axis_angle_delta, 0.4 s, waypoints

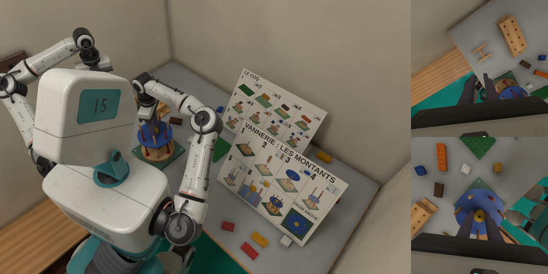R 402 111 930, 0 0 -100, -95 -31 0, 32. L 411 352 1032, 0 0 -100, 77 -64 0, 24. Base. Camera -184 -427 1812, 57 28 -77, 45 -89 0

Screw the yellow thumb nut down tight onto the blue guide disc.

right position: 0.0 0.0 0.0; rotation: 0.01 -0.02 1.00 0.8; gripper: 4.7
left position: 0.0 0.0 0.0
base: 0.0 0.0 0.0
